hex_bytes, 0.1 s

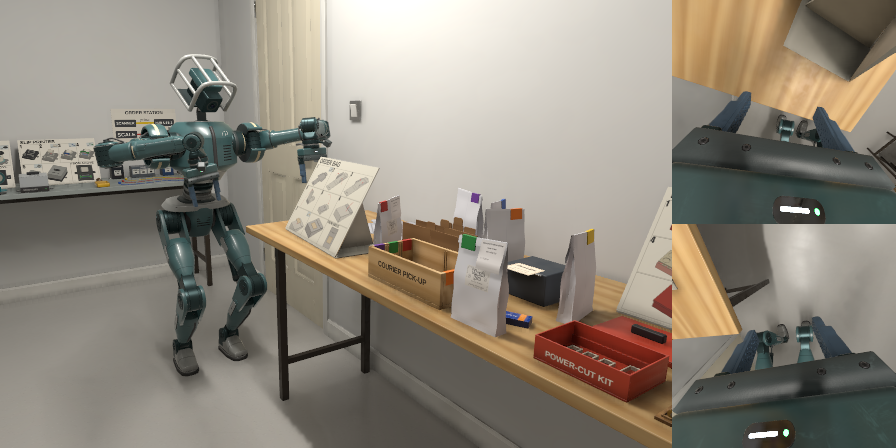R -456 307 1723, 13 99 9, -82 16 -56, 75. L -86 265 1945, 8 99 -10, -78 0 -62, 87. Base. Camera 435, 0 22 97, 100 0 0

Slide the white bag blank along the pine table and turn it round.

7AD7E782E87580F81A87A8CA75189D80C8847C549C800800800
